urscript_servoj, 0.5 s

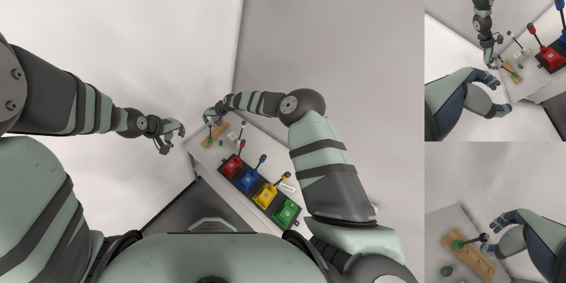R joints 107 0 29 64 -1 -21 -51, 623 9 990, 0 0 -100, 57 82 0, 33, tips 13 17 104, 20 62 105, 5 62 105, -8 34 55. L joints 165 -16 -12 136 -37 4 -23, 419 130 1132, 0 1 -100, -86 51 1, 41, tips 13 -12 104, 20 -66 105, 6 -66 105, -9 -34 55. Torso joints 835. Base. Head 0 56. Camera 126 0 1556, 56 0 -83, 0 -100 0
servoj([1.8752, -0.0001, 0.4999, 1.1140, -0.0182, -0.3618, -0.8973]) # right
rq_move(150) # right
set_thumb([0.013, 0.017, 0.104]) # right
set_index([0.020, 0.062, 0.105]) # right
set_middle([0.005, 0.062, 0.105]) # right
set_ring([-0.008, 0.034, 0.055]) # right
servoj([2.8759, -0.2814, -0.2028, 2.3722, -0.6375, 0.0657, -0.4095]) # left
rq_move(124) # left
set_thumb([0.013, -0.012, 0.104]) # left
set_index([0.020, -0.066, 0.105]) # left
set_middle([0.006, -0.066, 0.105]) # left
set_ring([-0.009, -0.034, 0.055]) # left
set_torso([0.835])
set_base([0.000, 0.000, 0.0000])
set_head([-0.0015, 0.9775])

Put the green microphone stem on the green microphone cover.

servoj([1.8217, -0.0105, 0.4895, 1.0727, -0.0308, -0.3569, -0.9051]) # right
set_thumb([0.013, 0.016, 0.104]) # right
set_thumb([0.014, -0.012, 0.104]) # left
set_index([0.020, -0.065, 0.105]) # left
set_base([0.000, 0.000, 0.0002])
